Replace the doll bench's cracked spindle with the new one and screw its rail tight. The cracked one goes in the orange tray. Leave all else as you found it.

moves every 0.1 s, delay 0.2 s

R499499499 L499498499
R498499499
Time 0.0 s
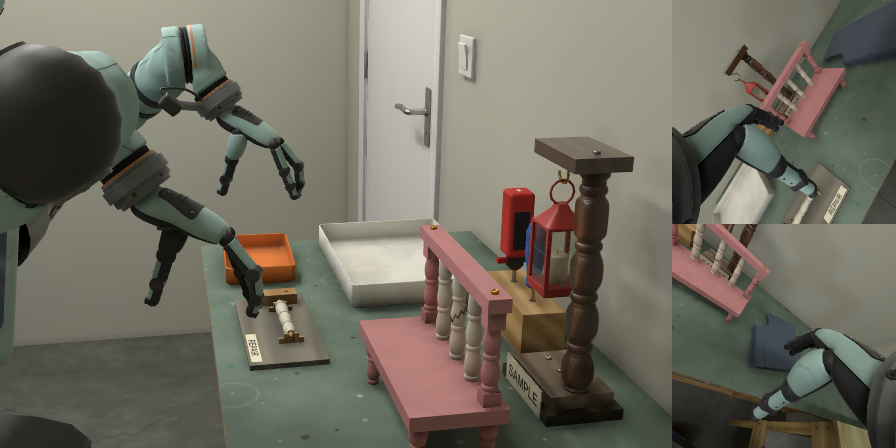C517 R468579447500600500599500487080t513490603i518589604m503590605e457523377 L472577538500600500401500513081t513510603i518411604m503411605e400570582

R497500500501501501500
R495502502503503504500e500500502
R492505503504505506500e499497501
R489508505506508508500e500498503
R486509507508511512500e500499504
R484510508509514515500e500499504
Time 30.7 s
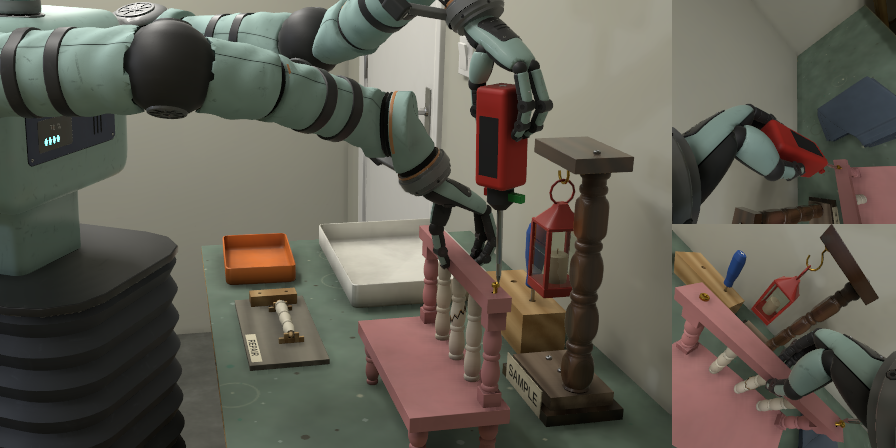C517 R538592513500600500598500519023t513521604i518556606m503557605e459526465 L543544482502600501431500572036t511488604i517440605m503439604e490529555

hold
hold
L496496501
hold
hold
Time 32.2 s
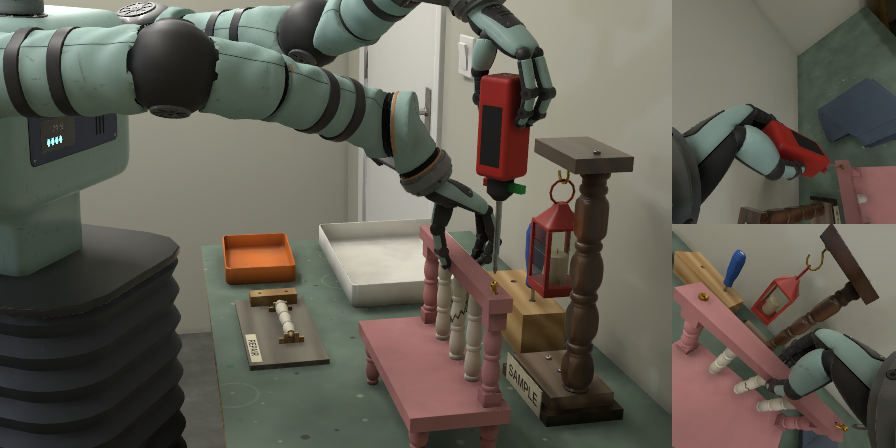C517 R538592513500600500598500519023t513521604i518556606m503557605e459526464 L544540482501600502431499572036t512488604i517440605m503439605e489526554

hold
hold
L498503501
L498509500
L498509500
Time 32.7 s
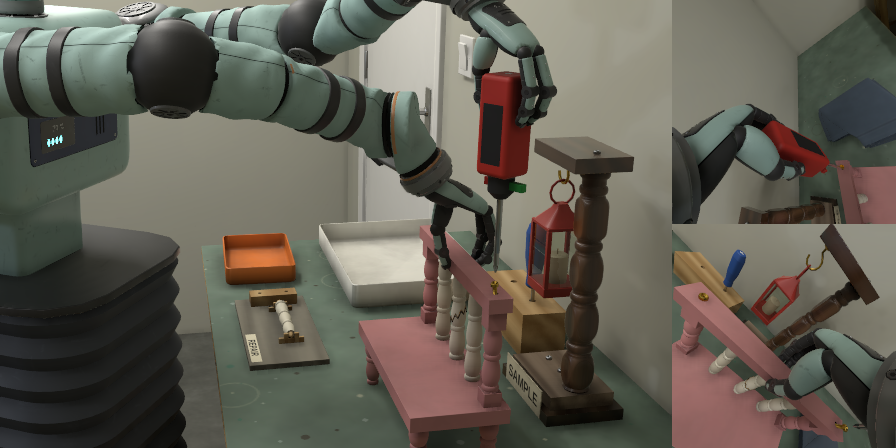C517 R538592513500600500598500519023t513521604i518556606m503557605e459526464 L544540482501600502431500572036t511488604i517440605m503439605e489525554

L498506501
L497506501
L497509501
L499509501501500500500
L501508501501500500500t505474494
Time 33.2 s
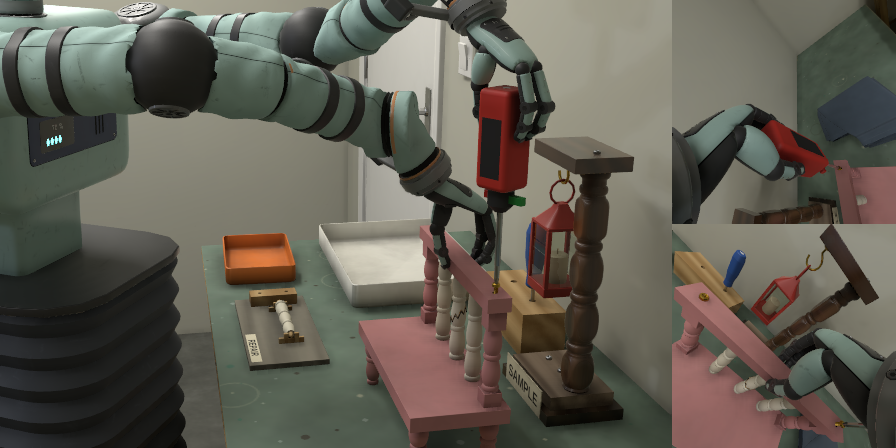C517 R538592513500600500598500519023t513521604i518556606m503557605e459526464 L543544482501600501431500572036t510488604i517440605m503439605e489529554

hold
Lt512474495i500513497m500511498
hold
Lt515474495
Rt503516495
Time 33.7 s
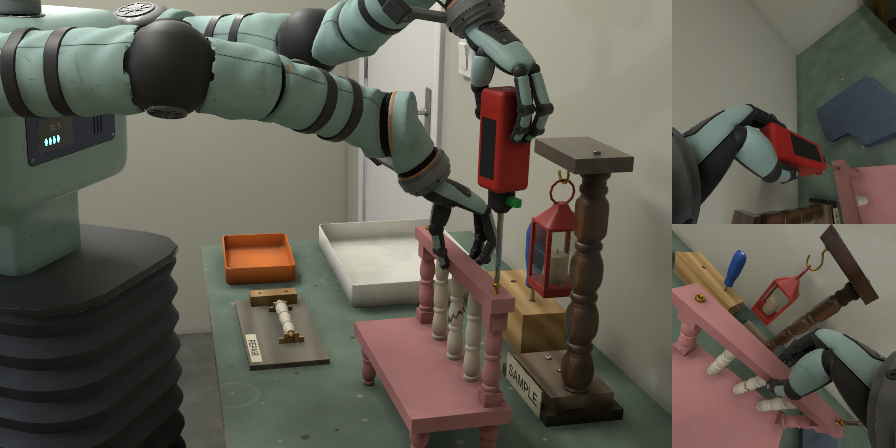C517 R538592513500600500598500519023t512521604i518556606m503557605e459526464 L543545482502600501432500573036t503488603i518442605m505437605e489529554

Lt518474495m498513497
L501506502t520474495
Lt523474495
Rt505519495i499492497m500497499 L500505502t525474495m497513497
hold
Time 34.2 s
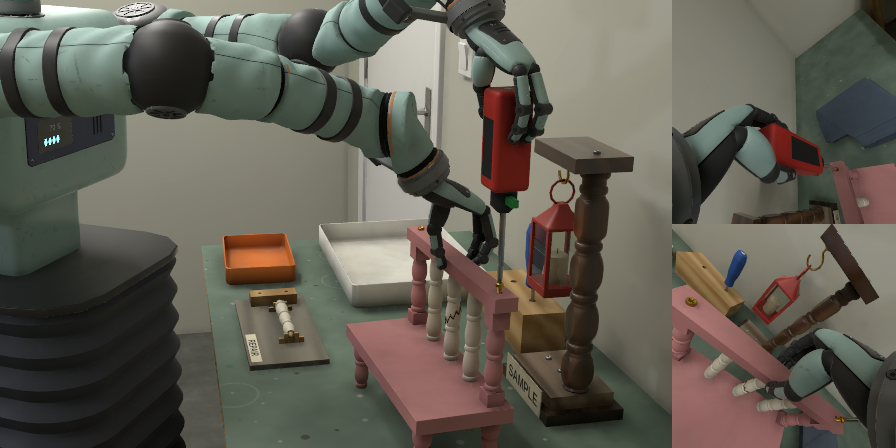C517 R537592513500600500598500519023t511517604i518552605m503555605e459526464 L543545481502600500433501574035t498486602i519443605m506435605e490529555

Ri500494498m500499500
L501504502
hold
Li497512496
hold
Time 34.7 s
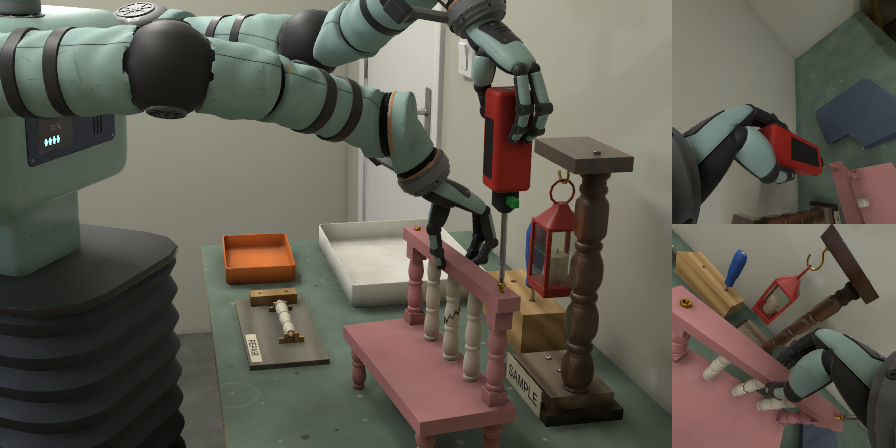C517 R537592513500600500598500519024t511517604i518552605m503555605e459526464 L544545482502600500433501575035t497486602i519443605m506435605e490530555

Lm497515496
hold
L500503502
Rt506521495m500498499 L500497502
L499490502
R501498500500500500500 L498486501
R498499500 L496485500
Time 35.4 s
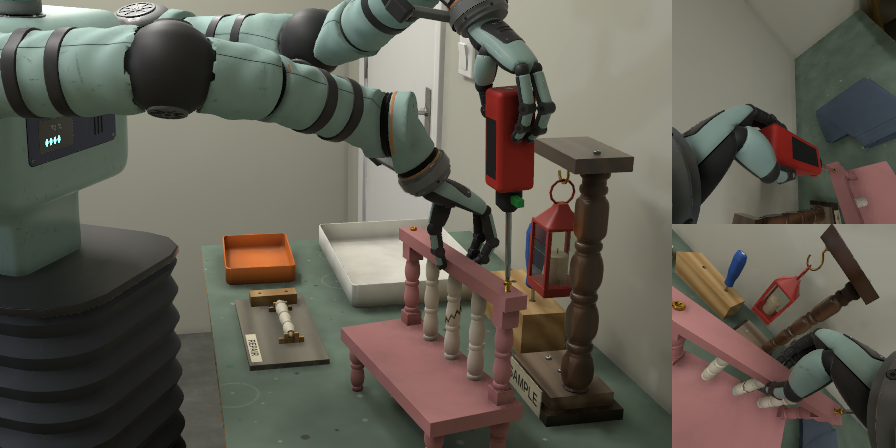C517 R538592513500600500598500519024t512517604i518552605m504555605e459526464 L544544482502600501433501574035t499487603i518442605m505436605e490529555

R497501500 L495487500
Lt522472493
Ri499490497m500492498 Lt507473493i500515496m500507498
Lt499475494i501516496
Lt494476495
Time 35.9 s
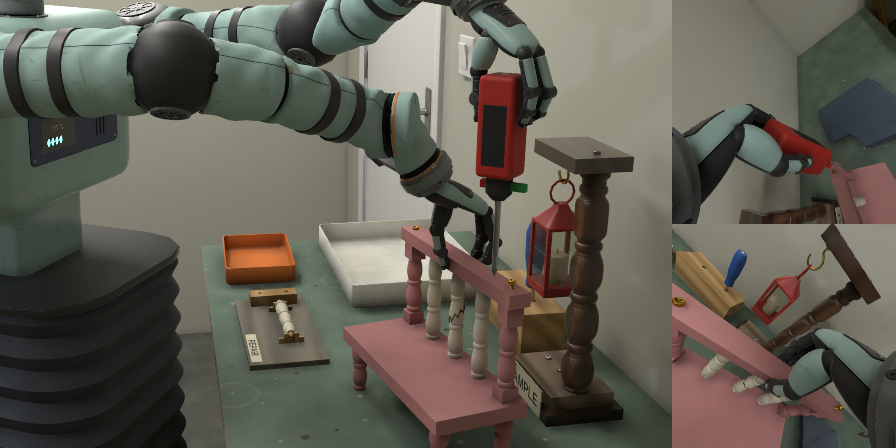C517 R538592513500600500598500520024t514520604i518555606m503558606e459526464 L544540482502600502431500573034t525487604i516439605m502442604e489525554

L503498505503499499500t492476495m501505498
L509499508505500497500t491476495i501517495
L510499507506500497500t491475495
L508499507505500497500
Rt502517496 L502498505503500498500t494474494
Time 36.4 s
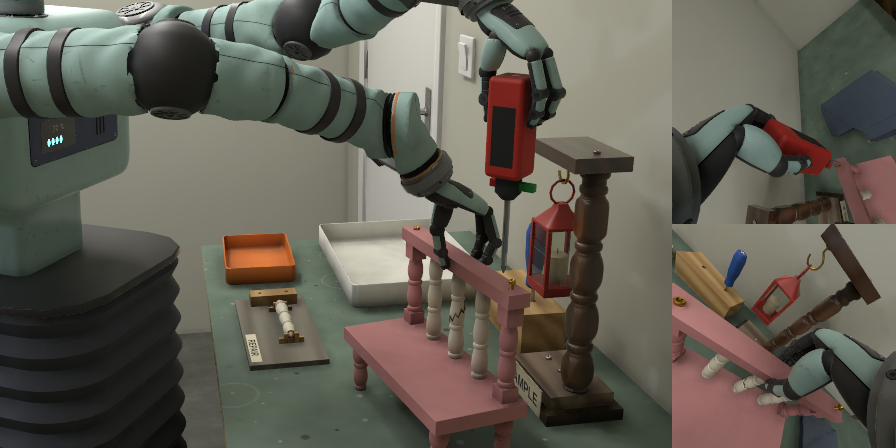C517 R538592513500600500598500520024t514520604i518555606m503558606e459526464 L548541484504600507431497572035t521487605i517439605m502440605e487523552

hold
hold
L497498503t498474493i500516496m501509497
hold
hold
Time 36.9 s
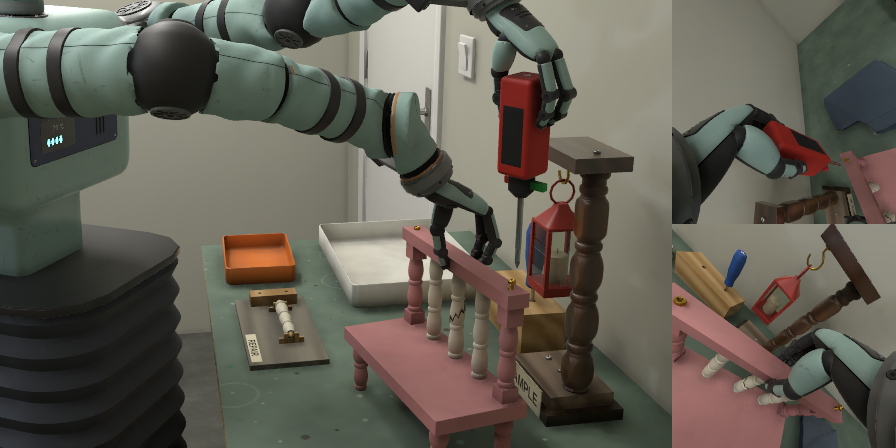C517 R538592513500600500598500520024t514519605i518555605m503558606e459526464 L550541485506599511431496572036t514488605i517439605m503439605e484518549

L496497501498500500500
L495497501496500501500t500474494m500510497
L495498502496500502500
L495499503497500501500
hold
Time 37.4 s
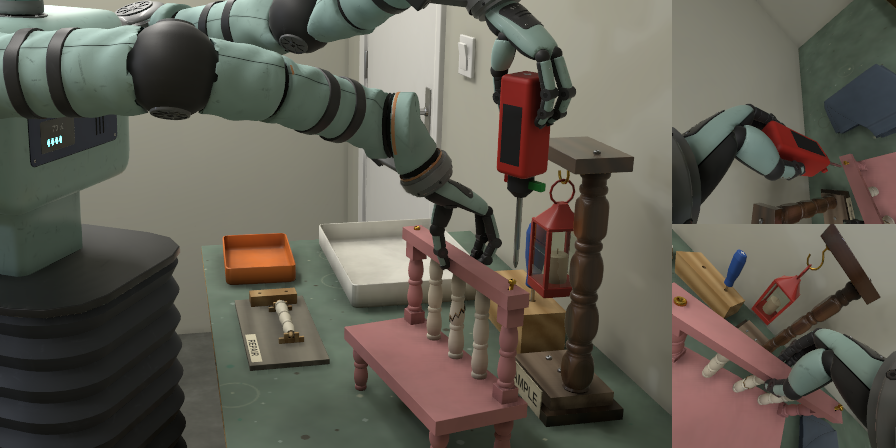C517 R538592513500600500598500519024t514520605i518555605m503558606e459526464 L549541484504600507431498572036t511488604i518440605m503438605e486520551

hold
Rt501518496m501492497
hold
hold
Lt500474494i499515496
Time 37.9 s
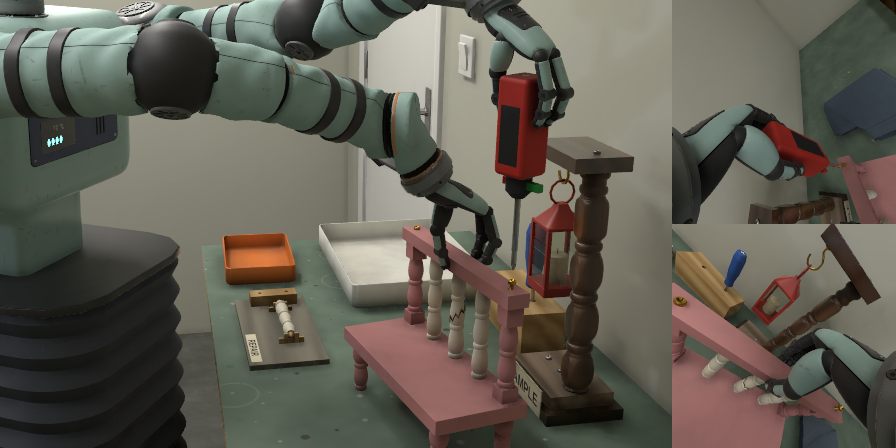C517 R538592513500600500598500519024t514520605i518555605m504558606e459526464 L549541485504600506431499572036t510488604i518440605m503438605e488523553

hold
L496497501
hold
hold
L497498502
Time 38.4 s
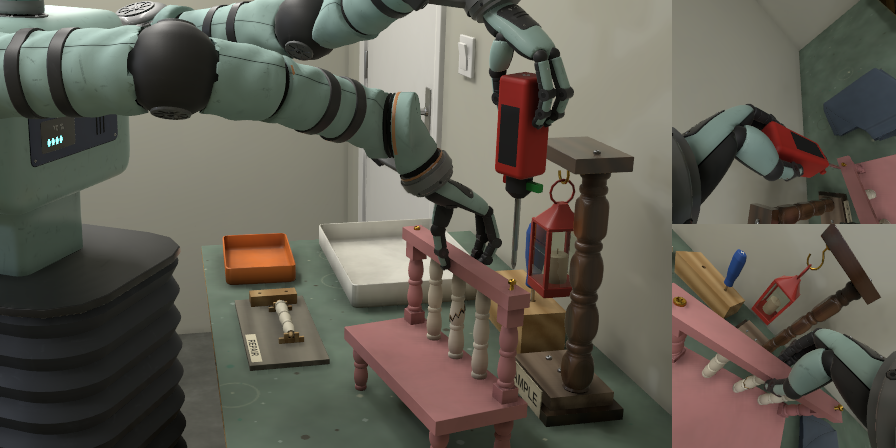C517 R538592513500600500598500519024t514520605i518555606m504558606e459526464 L549541484504600506431499572036t508488604i517440605m503438605e488523553

hold
L497498502499500500500
L496498501497500500500
L496499500497500500500
hold
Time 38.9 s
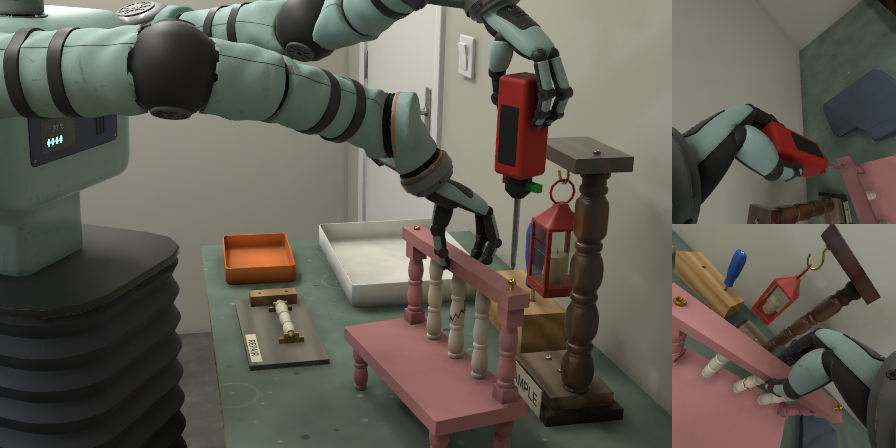C517 R538592513500600500598500519024t514520605i518555606m504558606e459526464 L549541484504600504431500572036t508488604i517440605m503438605e488523553

hold
hold
R498498500500497499500 L494489512500501499500
R498497501500493499500 L492480524500501497500
R498497502500491499500 L491473534500501496500e514508531
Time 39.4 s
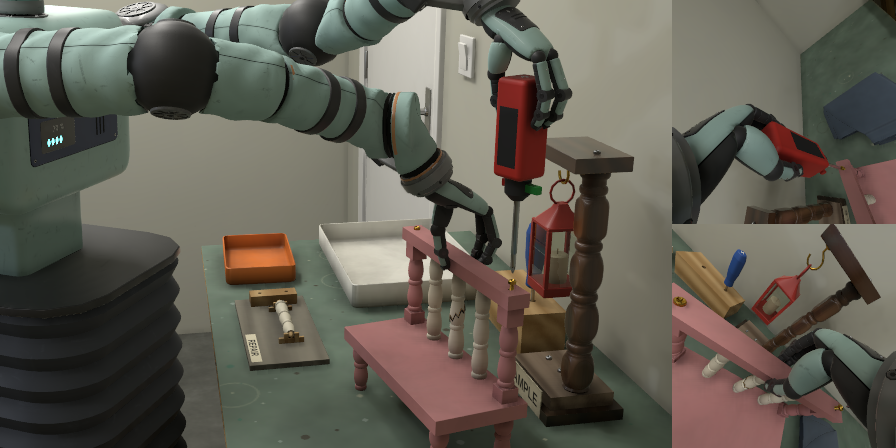C517 R538592513500600500598500520024t514520605i518555606m504558606e459526464 L548541484504600502431501572036t508488604i517440605m503438605e489525554

R497498502500490500500 L489468540500502496500e513504534
R497498502500491500500 L488466543500502496500e511501533
R497498502500494499500t498517495 L487468544500501496500e510497534
L488479546501499496500e509502536
R497497500500499500500 L488492549501498498500t504474494m501511496
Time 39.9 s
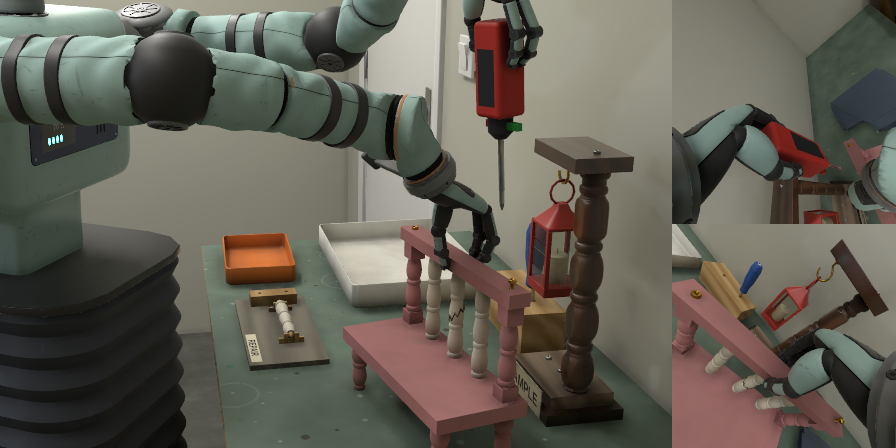C517 R538592514500600500594500535023t516520605i518555606m504556606e459529462 L544526504512599501433507574036t508488604i517440605m503438605e496529571

L487506549500496500500
L486516546500494502500
L479521541500491505500
L472521535500490507500
Rt496516495 L473520528500491507500
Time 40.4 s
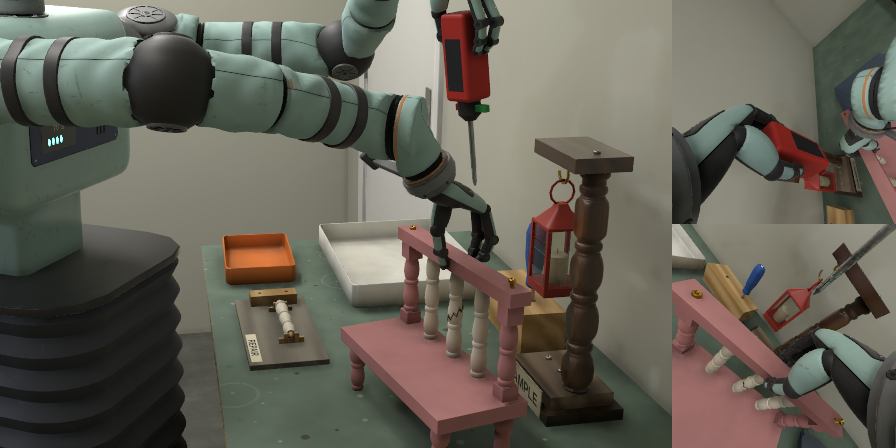C517 R538592514500600500593500537023t515520605i517556606m504556606e459529462 L537529529514599502428509569036t509488604i517440605m504438605e500535595

L478519520500493506500e495508524
R498498499 L485518511501496505500
L493516504501498503500
L497509500
hold
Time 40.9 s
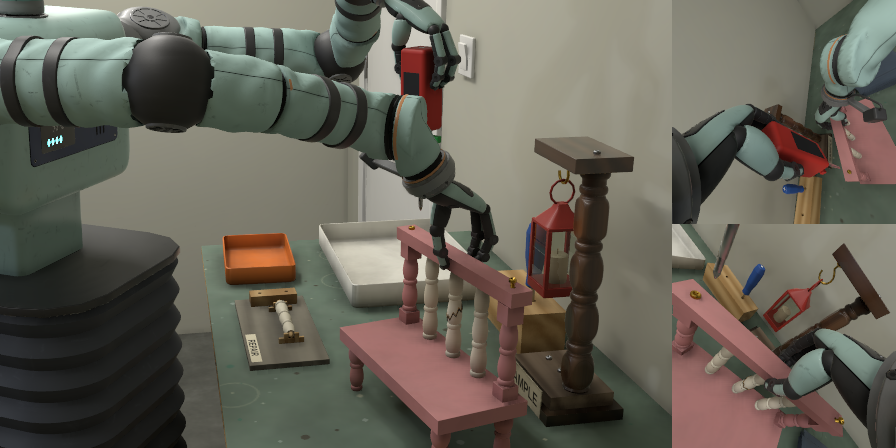C517 R538592514500600500593500537023t514520605i517555606m504556606e459529462 L526541541504600502419502559036t509488604i517440605m504438605e497540612

hold
hold
hold
hold
L499497498
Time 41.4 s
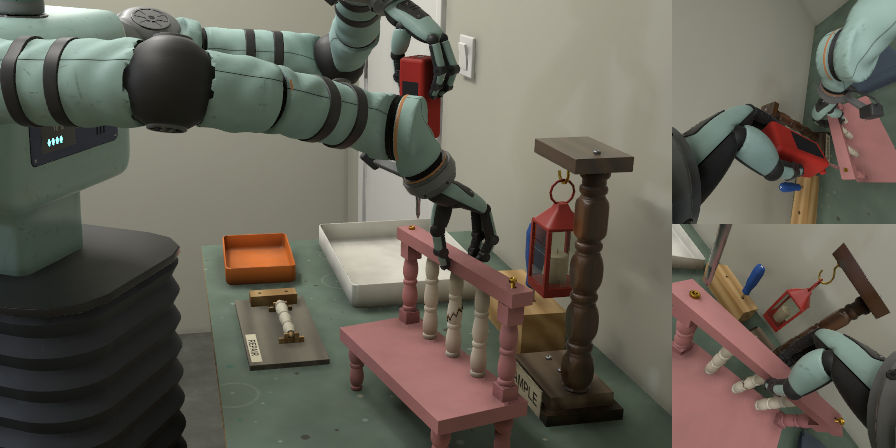C517 R538592514500600500593500537023t514520605i517555606m504556605e459529462 L526543541503600503419501559036t509488604i517440605m504438605e496542613

hold
L498497498
hold
hold
L495498500
Rt496517495 L492499501499500501500
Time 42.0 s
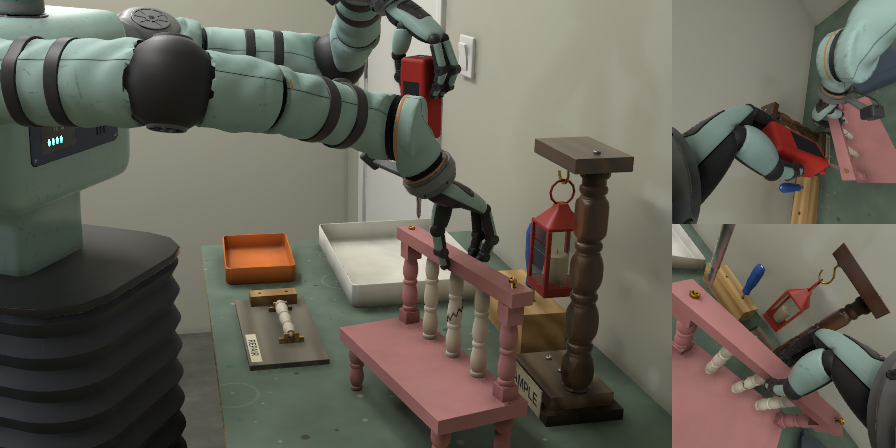C517 R538592514500600500593500537023t514520605i517555606m504556605e459529462 L526543541503600503419501559036t509488604i517440605m504438605e497542612

L493499501
L496498500500500500500
hold
hold
L498497499501500500500
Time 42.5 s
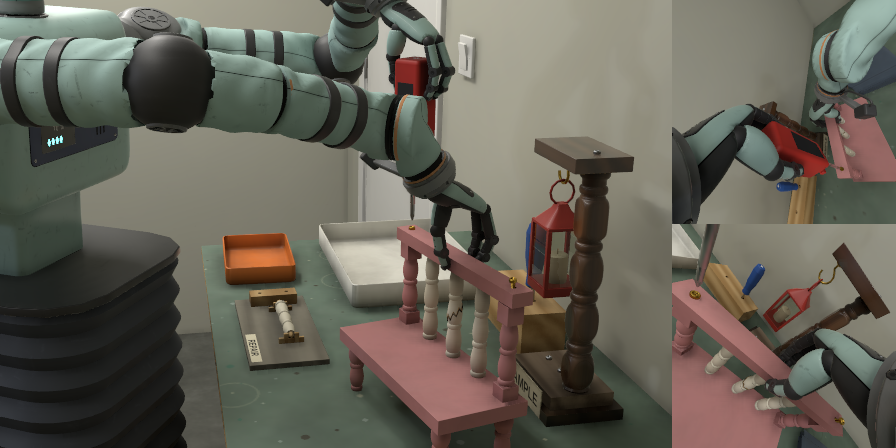C517 R538592514500600500593500537023t513520604i517555606m504556605e459529462 L524543541502600502419501559036t509488604i517440605m504438605e496542614

L498498498
L498501498
L498504499
L498506500
L498506499
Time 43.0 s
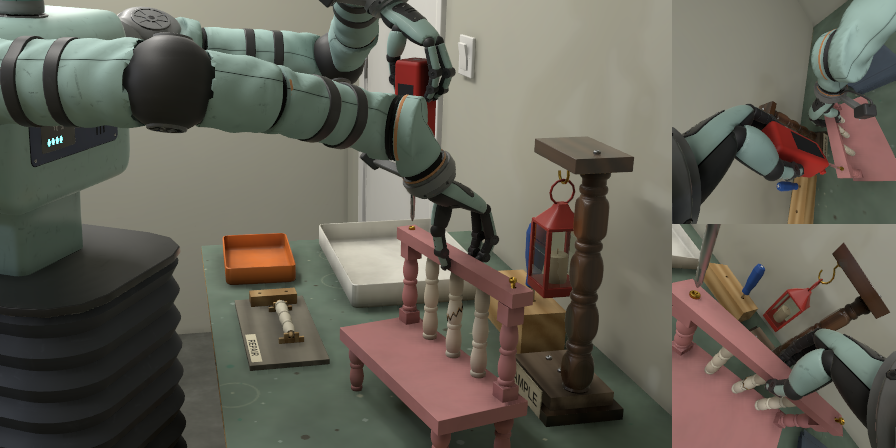C517 R538592514500600500593500537023t513520604i517555606m504556605e459529462 L525544541502600503419500559036t509488604i517440605m504438605e496542613

L498503499
hold
hold
hold
hold
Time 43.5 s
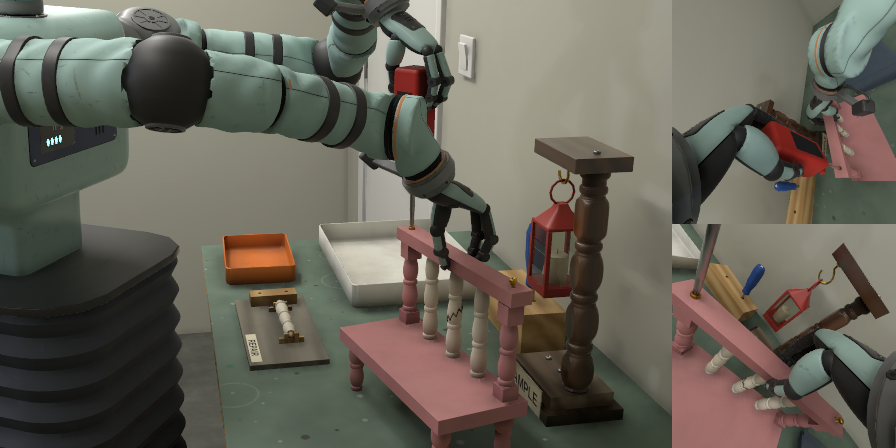C517 R538592514500600500593500537023t513520604i517555606m504556605e459529462 L524546541503600502419501559036t509488604i517440605m504438605e496544614

hold
hold
Rt499516496
L499501500
hold
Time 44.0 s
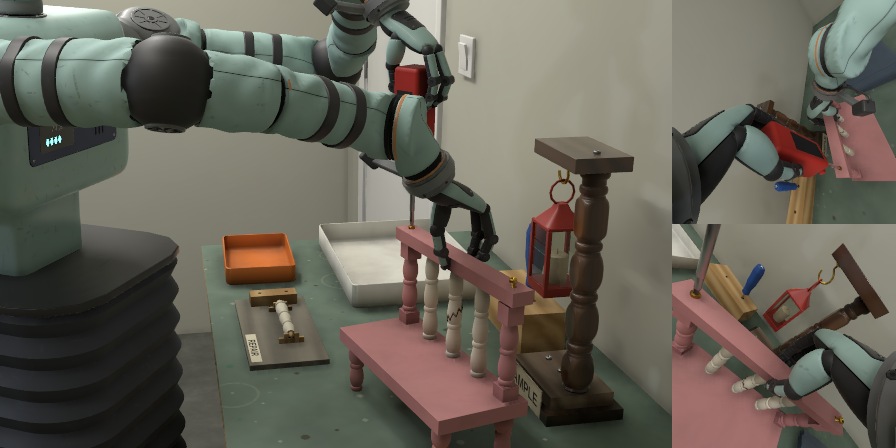C517 R538592514500600500593500537023t512520604i517555606m504556605e459529462 L524546541503600502419501559036t508488604i517440605m504438605e496544614

hold
L499501499
Lt505474494i500514496
hold
L499501500
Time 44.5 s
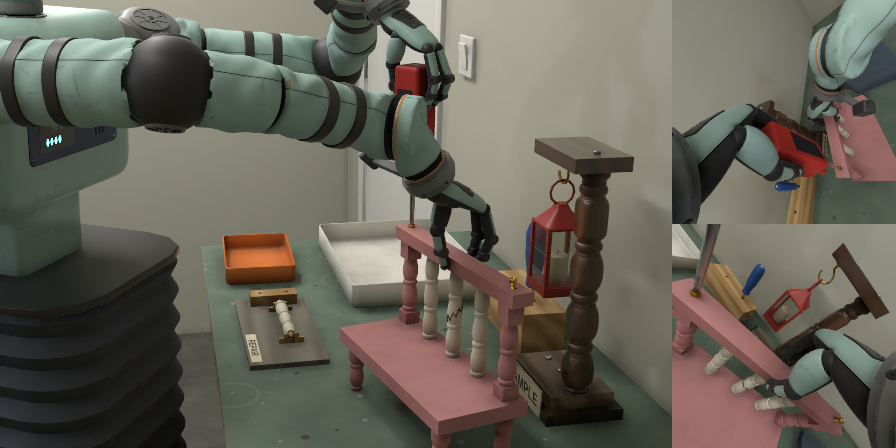C517 R538592514500600500593500537023t512520604i517555606m504556605e459530462 L524546541503600502419501559036t508488604i517440605m504438605e496544614

hold
L499501499
hold
L498501500
L498501500e500505496
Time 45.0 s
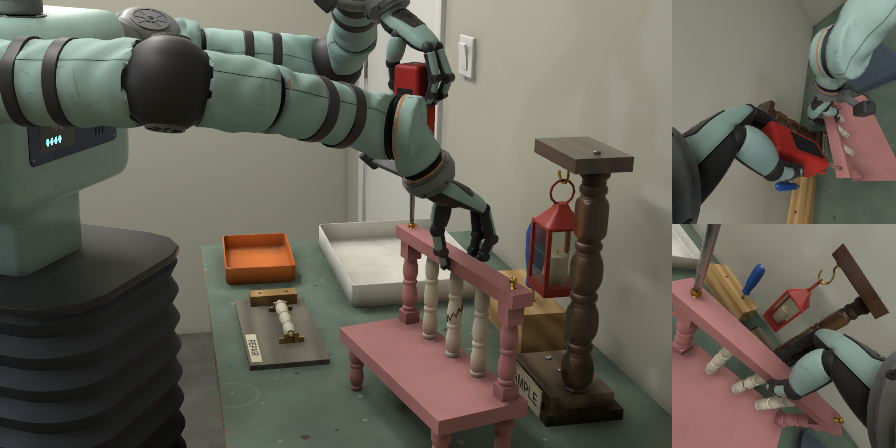C517 R538592514500600500593500537023t512520604i517555606m504556605e459529462 L524545541503600502419501559036t509488604i517440605m504438604e496543614

L499501499
L499501499
L499501500
L499500500
hold
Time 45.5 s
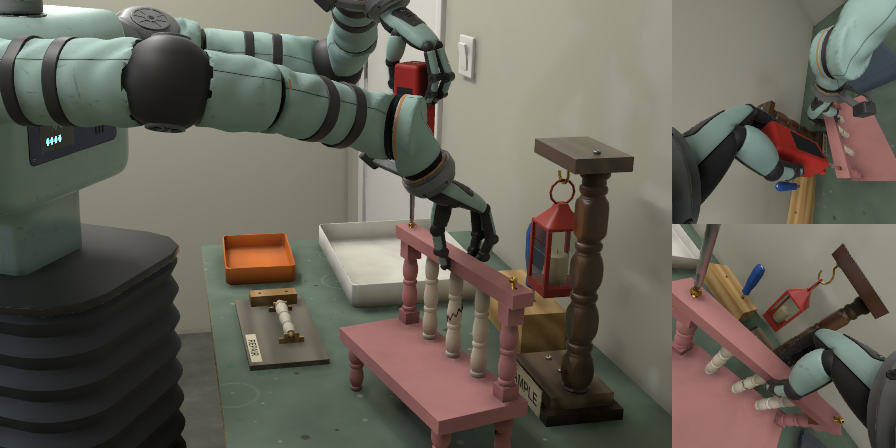C517 R538592514500600500593500537023t512520604i517555606m504556605e459529462 L524545541503600502419501559036t509488604i517440605m504438604e496544613

hold
L498500499
hold
hold
Rt500517496m500493497
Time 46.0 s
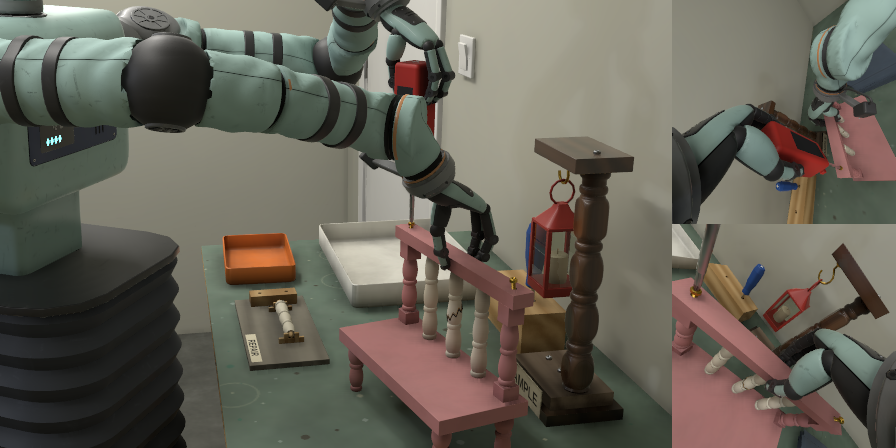C517 R538592514500600500593500537023t512520605i517555606m504556605e459529462 L524545541502600503419501559036t509488604i517440605m504438604e496543613

hold
L499499500
L499494500
L499488499
L498484499
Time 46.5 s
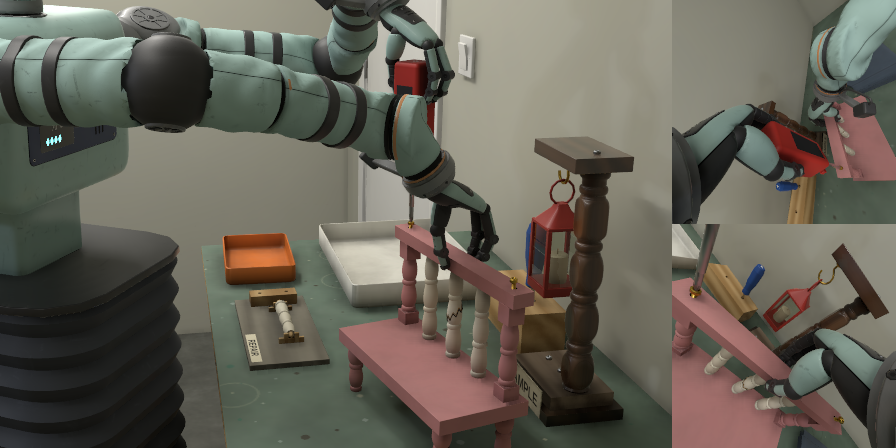C517 R538592514500600500593500537023t513520605i517555606m504556605e459529462 L524544541502600503419500559036t509489604i517440605m504438604e496543613

L497485499
hold
hold
L498497500
hold
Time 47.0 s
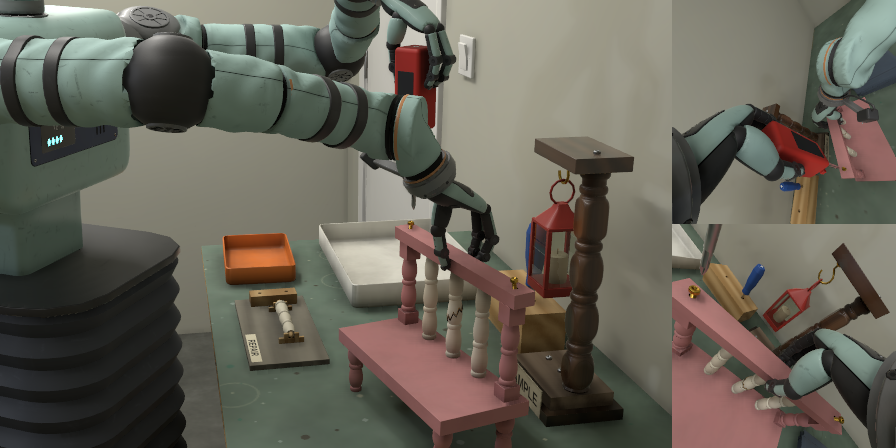C517 R538592514500600500593500537023t513520605i517555606m504556605e459529462 L524539541502600503419500559037t510489604i517440605m504439605e497538613

L498498499
L498504499501500500500
L497509499
L497508499
L498506499
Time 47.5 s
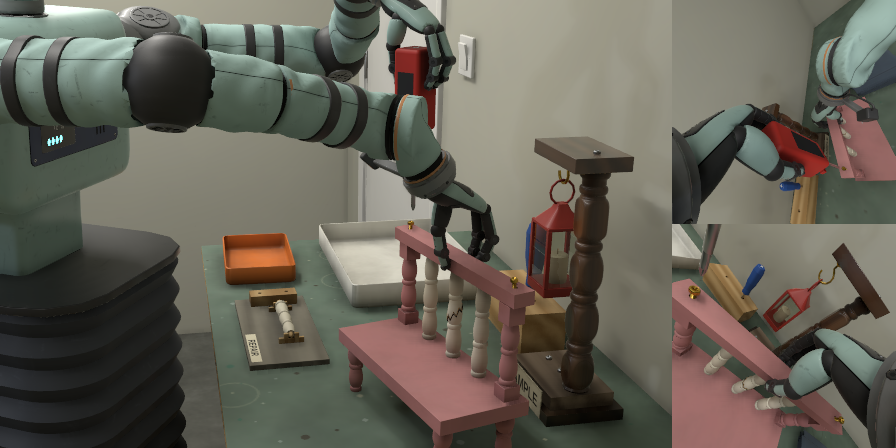C517 R538592514500600500593500537023t513520605i517555606m504556605e459529462 L524540541502600503419500559037t510489604i517440605m504439605e497539613

L498506499
L498507500e499512498
L499507500500500501500
hold
Lt505473494m500509498
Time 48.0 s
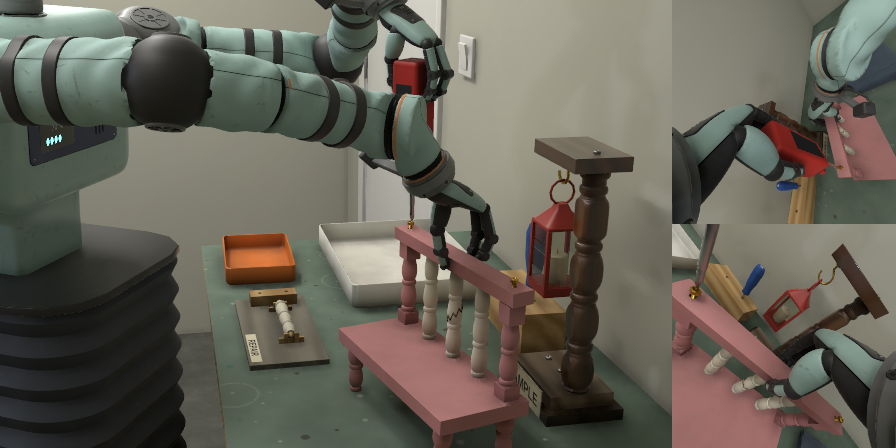C517 R538592514500600500593500537023t513520605i517555606m504556605e459529462 L524544541503600503419500559036t510489604i517441605m504439604e496543613

hold
hold
hold
hold
hold
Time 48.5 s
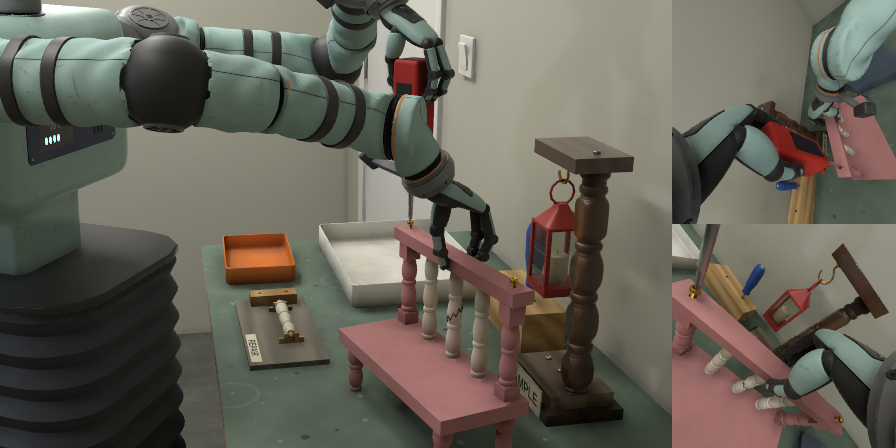C517 R538592514500600500593500537023t513520605i518555606m504556605e459530462 L524544541502600503419500559036t510489604i517441604m503439604e496543613

hold
L500506500
hold
L499505500
hold
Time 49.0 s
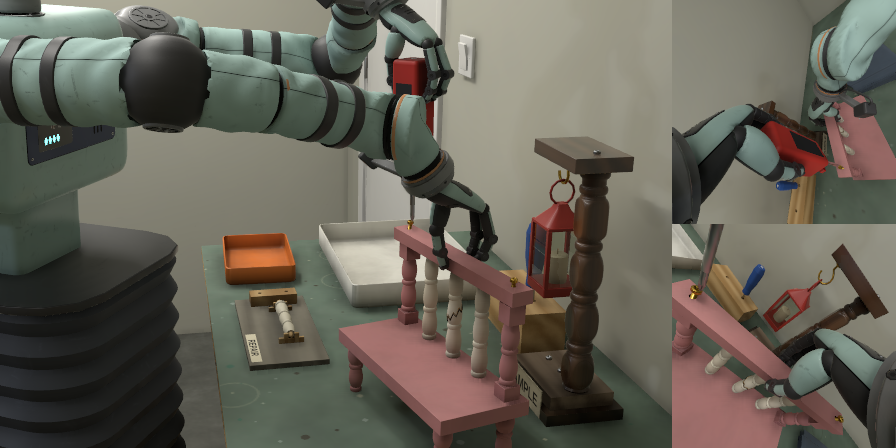C517 R537592514500600500593500537023t513520605i518555606m504556605e459530462 L524544541502600503419500559036t510489604i517441604m503439604e496543613

hold
L499505499
L499504499
hold
hold
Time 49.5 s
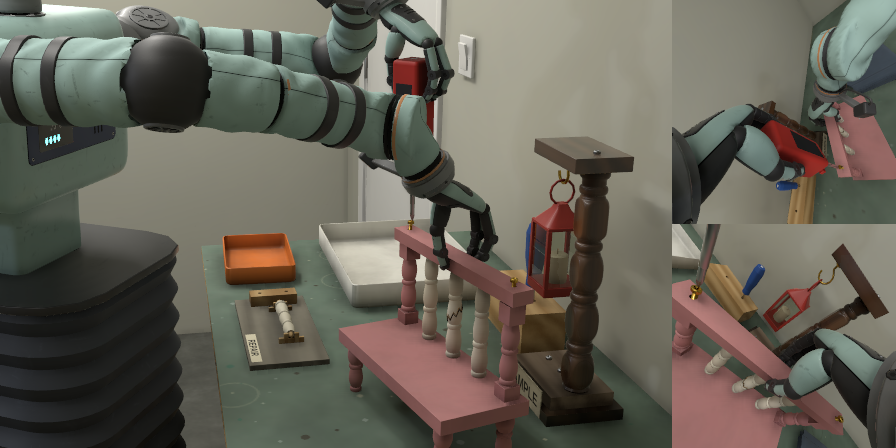C517 R538592514500600500593500537023t513520605i518555606m504556605e459529462 L524544541502600503419500559036t510489604i517441604m503439604e496543613

hold
L499503500
Rt501517495i500490497m500494498 L499497500
L499491500
L499488500
